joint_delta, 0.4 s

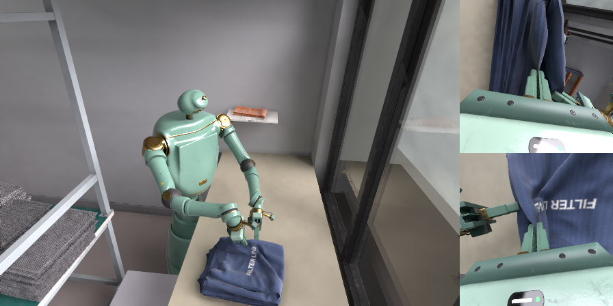R joints 68 20 -48 57 97 -101 -163, 632 -166 949, 13 34 -93, 62 -76 -19, 5. L joints 51 4 -58 58 60 -22 -101, 638 -84 900, 61 -69 -40, 26 -30 92, 2. Torso joints 360. Base. Camera 1209 -857 1877, -62 63 -47, 71 70 1

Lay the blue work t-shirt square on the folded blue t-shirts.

R500500500499501500499498 L515485495473515489500498 B500500500
